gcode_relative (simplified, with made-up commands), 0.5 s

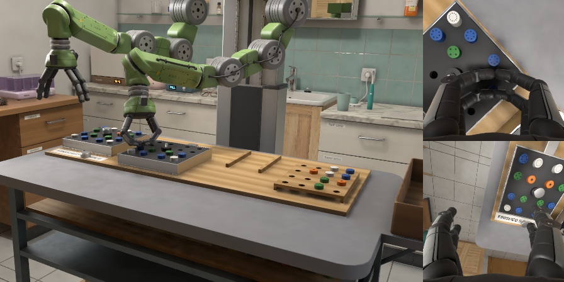R 579 -365 172, 0 0 -100, -26 97 0, 126, tips 18 -74 147, 18 74 147, -18 74 147, -18 -74 147. L 607 -36 55, 27 25 -93, 71 -70 2, 0, tips 18 8 129, 18 -6 129, -18 -6 126, -18 6 126. Base. Camera 1613 719 390, -86 -45 -24, -47 88 3

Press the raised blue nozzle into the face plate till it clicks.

T1 G91 G1 X0.9 Y0.0 Z-0.6
T2 G91 G1 X0.6 Y-2.0 Z25.7 A0.0 B0.0 C0.0 S8.5
T2 M100 (thumb) 0.0 3.5 -0.3
T2 M100 (index) 0.0 -3.7 -0.4
T2 M100 (middle) 0.0 -9.8 3.5
T2 M100 (ring) 0.0 10.0 4.1
